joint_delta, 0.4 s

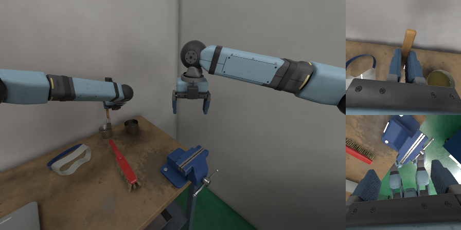R joints 98 21 -84 92 98 -98 72, 588 -44 315, 0 0 -100, 0 -100 0, 94. L joints 102 25 -123 69 56 -87 89, 807 368 212, 37 75 -55, 72 -60 -34, 12. Torso joints 306. Camera 157 2 549, 85 3 -52, 3 -100 0

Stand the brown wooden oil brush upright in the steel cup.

R500499500499500500500500 L484533494527363489663488
